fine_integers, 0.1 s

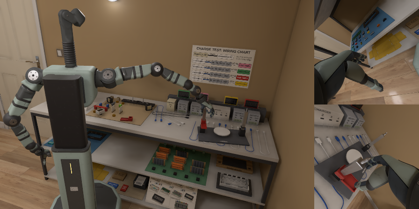R 124 -858 947, 1 2 -100, -12 -99 -2, 52, tips 12 7 104, 20 71 105, 5 71 106, -8 34 56. L 167 303 528, 1 -2 -100, -100 0 -1, 81, tips 13 10 103, 18 -89 104, 3 -90 105, -11 -90 102. Base. Camera -1242 -442 1620, 91 -5 -40, -4 -100 3
12411,-85782,94708,-31156,1889,-211,5213,1211,656,10428,2010,7119,10519,527,7138,10553,-819,3413,5565,16696,30276,52802,22160,-22221,306,8060,1262,1035,10330,1774,-8901,10426,338,-8951,10525,-1055,-9011,10210,0,0,0

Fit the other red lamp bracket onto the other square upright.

12360,-85138,97355,-31124,2294,-206,5221,1216,733,10428,2008,7127,10518,524,7120,10554,-854,3490,5642,16697,30286,52787,22169,-22231,286,8060,1261,1029,10332,1773,-8900,10427,338,-8949,10526,-1055,-9013,10209,3,-8,1
